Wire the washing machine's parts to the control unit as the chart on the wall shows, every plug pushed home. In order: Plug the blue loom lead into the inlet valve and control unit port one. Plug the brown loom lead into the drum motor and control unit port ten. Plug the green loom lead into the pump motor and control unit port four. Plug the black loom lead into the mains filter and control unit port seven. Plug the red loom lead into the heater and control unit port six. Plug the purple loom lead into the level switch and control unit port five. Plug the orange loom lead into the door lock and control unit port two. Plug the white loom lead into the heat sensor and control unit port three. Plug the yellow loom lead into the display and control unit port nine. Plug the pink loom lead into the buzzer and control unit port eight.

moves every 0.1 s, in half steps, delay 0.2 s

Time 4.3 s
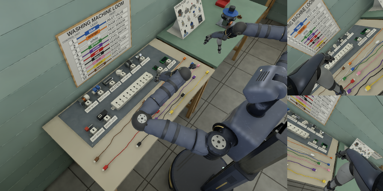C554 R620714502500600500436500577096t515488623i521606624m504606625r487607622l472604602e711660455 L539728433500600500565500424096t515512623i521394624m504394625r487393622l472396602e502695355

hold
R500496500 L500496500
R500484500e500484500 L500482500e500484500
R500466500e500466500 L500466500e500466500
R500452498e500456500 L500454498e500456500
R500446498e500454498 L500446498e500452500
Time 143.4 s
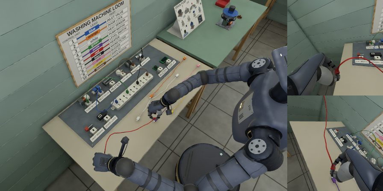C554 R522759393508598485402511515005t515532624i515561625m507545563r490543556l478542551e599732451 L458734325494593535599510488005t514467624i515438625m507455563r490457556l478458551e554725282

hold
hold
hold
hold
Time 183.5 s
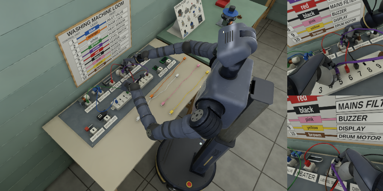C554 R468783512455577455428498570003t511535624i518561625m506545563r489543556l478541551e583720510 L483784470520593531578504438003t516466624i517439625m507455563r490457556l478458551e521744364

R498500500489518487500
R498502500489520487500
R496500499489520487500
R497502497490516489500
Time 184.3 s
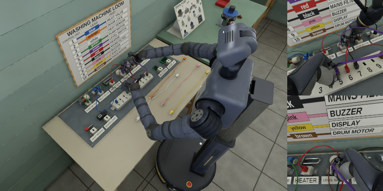C554 R468783512456578455447518583003t511535624i518561625m506545563r489543556l478541551e581722508 L483784470520593531578504438003t516466624i517439625m507455563r490457556l478458551e521744364

hold
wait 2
R496502501499500498500
R496504501499500496500
R496508499
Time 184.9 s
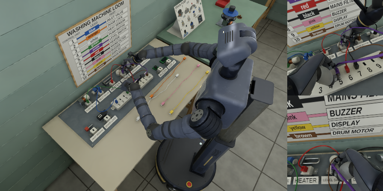C554 R468783512456578455447518583003t511535624i518561625m506545563r489543556l478541551e581722508 L483784470520593531578504438003t516466624i517439625m507455563r490457556l478458551e521744364

R499510498
R498510500e496496501
R500512500
R500514500
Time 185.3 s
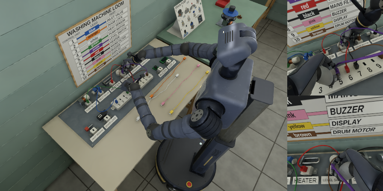C554 R468784512457578455447519583003t511535624i518561625m506545563r489543556l478541551e580722508 L483784470520593531578504438003t516466624i517439625m507455563r490457556l478458551e521744364

R500516498
R500516498
R502516499
R502516499
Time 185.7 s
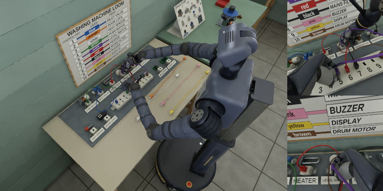C554 R468785512457578455447518583003t511535624i518561625m506545563r489543556l478541551e579722508 L483784470520593531578504438003t516466624i517439625m507455563r490457556l478458551e521744364

hold
hold
hold
hold
R500512498t507524490i502475489m500500501r500499501l500500501
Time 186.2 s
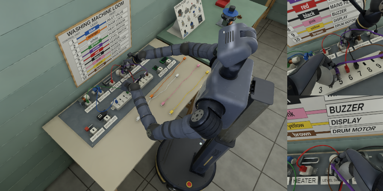C554 R468785512456578455447518583003t511535624i518561625m506545563r489543556l478541551e579722508 L483784470520593531578504438003t516466624i517439625m507455563r490457556l478458551e521744364

R498508500t505511496i500486495m500499505r501498503l501498502
R498506500t504496500i499502500m500499509r500499505l501499504
R498504500t504492500i498507500m500499509r500499506l501499505
Rt505491501i498508500r500499504l500499504
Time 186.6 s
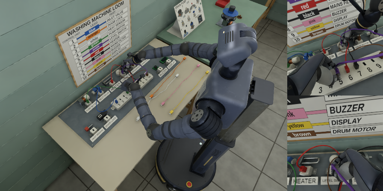C554 R468785512457578455447518583004t511534624i517561625m507544566r490542558l478540552e579722508 L483784470520593531578504438003t516466624i517439625m507455563r490457556l478458551e521745364

Ri498506500r500500502l500500502
Rt500498500i499502500m500500501r500500502l500500502
Rr500500502
Rt499501500i500499500r500500502l501499502
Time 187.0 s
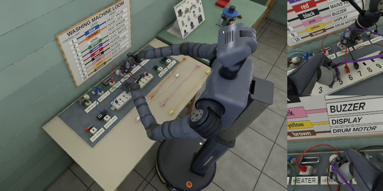C554 R468785512457578455447519583016t516525624i515569625m507544574r490541563l478540557e579722507 L483784470520593531578504438003t516466624i517439625m507455563r490457556l478458551e521745364

Rr500500502l501500502
R498500500
Rr500499501
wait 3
R498502501502496500500
R498500501505490503500
R498500501507486504500
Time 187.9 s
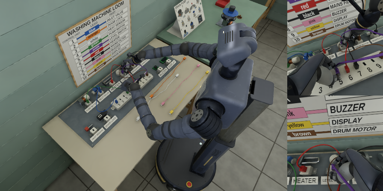C554 R468785512457578455447519583015t515526624i515568625m507543574r490540566l479539560e579722507 L483784470520593531578504438003t516466624i517439625m507455563r490457556l478458551e521744364

R498500501511482505500
R498500501511480505500
R498500501511480505500
R498500500511480505500
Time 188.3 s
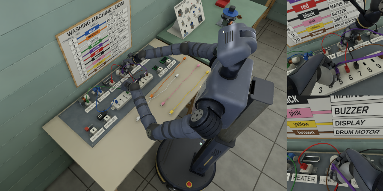C554 R467785512460580455438512578015t515526624i515568625m507543574r490540566l479539560e579721508 L483784470520593531578504438003t516466624i517439625m507455563r490457556l478458551e521744364

R498500500511482507500
R498500501509486504500
R498500501508490502500
R498500501503494503500
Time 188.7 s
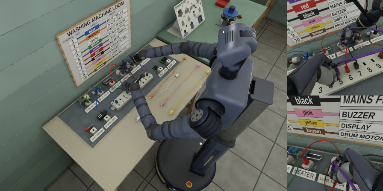C554 R467785512463582456427503568015t515526624i515568625m507543574r490540566l479539560e579720509 L483784470520593531578504438003t516466624i517439625m507455563r490457556l478458551e521744364

hold
R498502500
hold
hold
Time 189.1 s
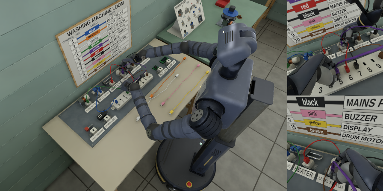C554 R467785512463583457424500565015t515526624i515568625m507543574r490540566l479539560e579720509 L483784470520593531578504438003t516466624i517439625m507455563r490457556l478458551e521744364

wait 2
Rt500505500i500495500
hold
Rt500505500i501495500
Rt500505500i501495500
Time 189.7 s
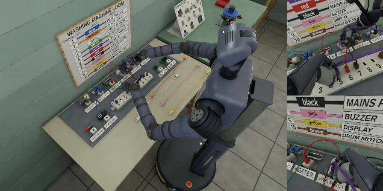C554 R467785512463583457424500565011t515528625i515566625m507543574r490540566l479539560e579720509 L483784470520593531578504438003t516466624i517439625m507455563r490457556l478458551e521744364

Rt500505500i501495500
Rt500501500i500499500
Rt501513496i502488496m500500499r500500499l500500499
Rt502524491i504477491m500500497r500500497l500500497
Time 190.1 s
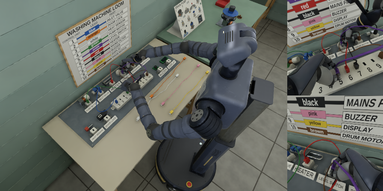C554 R467784512463583457424500565006t515532625i516562626m507543574r490540566l479539560e579720509 L483784470520593531578504438003t516466624i517439625m507455563r490457556l478458551e521744364

Rt503530487i505471487
Rt503529488m500500497r500500497l501500497
Rm500500497r500500497
Rm500500497r500500497l501501498
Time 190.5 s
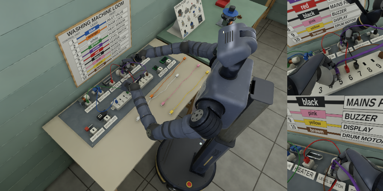C554 R467785512463583457424500565003t515534624i517560626m507544571r490540563l479539557e579720509 L483784470520593531578504438003t516466624i517439625m507455563r490457556l478458551e521744364

Rm500500497r500500497l500500498
hold
Rm500500497r500501497l500500498
hold
Rm500500497l500501498
R500502500 L497512495496500501500
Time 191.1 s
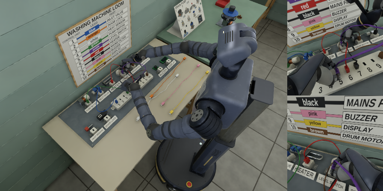C554 R467784512463583457424500565004t515533624i516560625m507544566r490540558l479540553e579720509 L483784470520593531578504438003t516466624i517439625m507455563r490457556l478458551e521744364

R500504500m500501498r499501499l500501499
R500508500 L499512496495500503500
R500510498 L499514496
R502514499r500502499l500501499 L497518495
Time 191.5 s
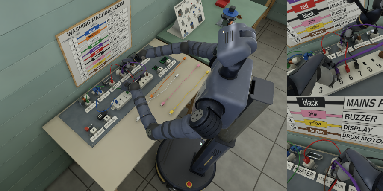C554 R467784512463583457424500565004t515533624i516560625m507544563r490541557l478541551e579720509 L483784470519594530578504438003t517466624i517439625m507455563r490457556l478458551e520744364

R502518499 L497522495
R502520499 L498526493
R502524499 L498528493
R502526499 L498530493
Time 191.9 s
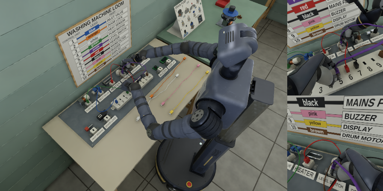C554 R468785512462582457424499565004t515534624i516560625m507545563r490543556l478542551e579720509 L483784470518594530578505438003t517466624i517439625m507455563r490457556l478458551e521744365

R502528499 L498532493
R503532497
R505532497
hold
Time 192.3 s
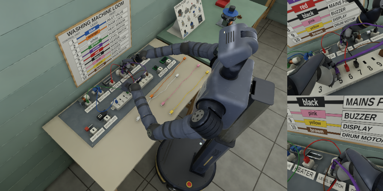C554 R468785512462582457424498565004t516534624i516560625m507545563r490543556l478542550e579721508 L483786470517594530578505438003t517466624i517439625m507455562r490457555l478458551e521745365

hold
hold
hold
hold
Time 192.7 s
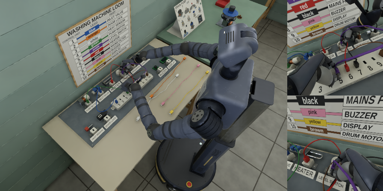C554 R468786512462582457424498565004t516534624i516560625m507545563r490543556l478542550e579721508 L483786470517594530578505438003t517466624i517439625m507455562r490457555l478458551e521745365

R502518499t502528488 L499518496
R500512500499500498500t501520492i503480492m500500502r500499502l500499501 L499512498498500500500t500482493i502520492m500500503r500501502l500501501
R500508500t500504498i501496498m500499507r500498506l501498505 L499508498t499497499i500505498m500501506r500501504l501501503
R500506500500500500500t499493500i499507500m499500507r500499506l501498508 L499506498500500500500t499508500i499494500m499501510r500502508l501503506
R498504500t499492500i499509500m499499505r500498507l501498506 L499504498t499509501i499493500m499501509r500501506l501502507
